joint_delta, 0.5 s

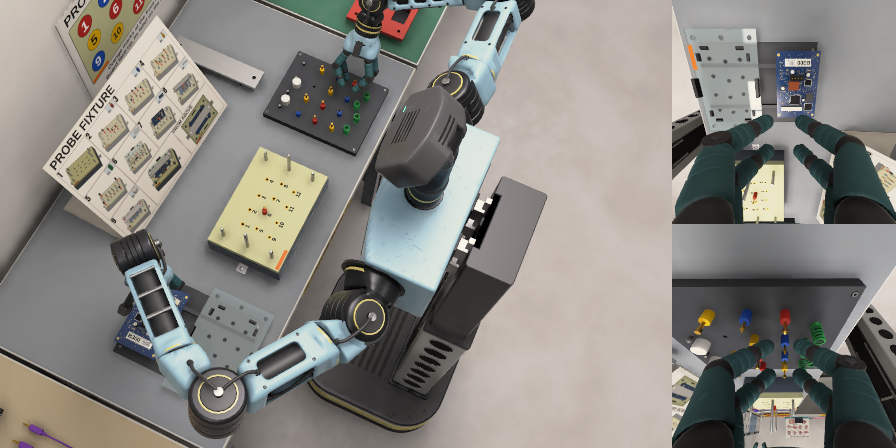R joints 60 98 -87 108 -60 62 -5, 334 -375 56, 0 51 -86, -100 0 0, 19, tips 18 -18 131, 19 17 131, -19 17 131, -19 -17 131. L joints 118 63 -119 106 -79 83 38, 461 299 179, 0 0 -100, 100 -2 0, 22, tips 19 19 131, 19 -19 131, -19 -19 131, -19 19 131. Torso joints 766. Base. Camera 11 568 1672, 12 -34 -93, -91 -42 4

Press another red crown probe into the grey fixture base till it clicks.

R478480478463504467467499t500500500i500500500m500500500r500500500 L500500500500500500500501t500500500i500500500m500500500r500500500 B500500500
